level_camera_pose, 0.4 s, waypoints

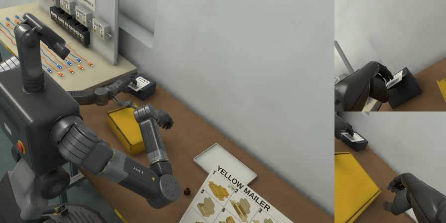R 83 1029 1059, 8 99 12, 58 -14 80, 34, tips 15 23 124, 21 71 125, 4 71 125, -13 72 121, -27 74 109. L -53 1092 1424, 46 64 61, -39 76 -51, 26, tips 15 -26 124, 21 -67 125, 4 -68 125, -13 -68 122, -28 -70 109. Base. Camera 1171, 8 66 75, 99 -12 0
R521757515508599512558486580034t500500500i500500500m500500500r500500500l500500500 L487773606546564561461576449026t500500500i500500500m500500500r500500500l500500500 B500500500

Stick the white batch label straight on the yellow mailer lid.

L487773606546564561461576449019t500495500i500505500m500505500r500505500l500505500
